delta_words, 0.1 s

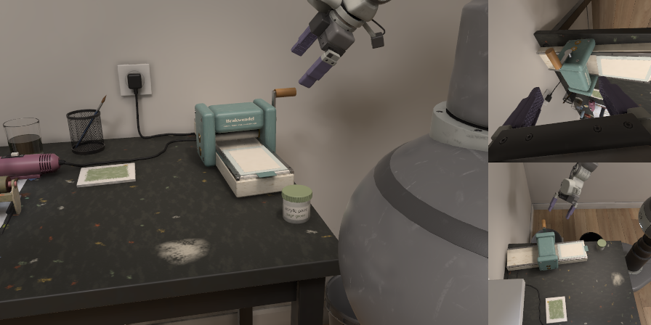R 124 148 959, -54 74 40, 8 51 -85, 94. Camera 379, -1 36 93, 100 1 0

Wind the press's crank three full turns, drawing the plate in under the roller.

R right 14 down 8 away 38 tipaway 6 ccw 10 tipleft 1
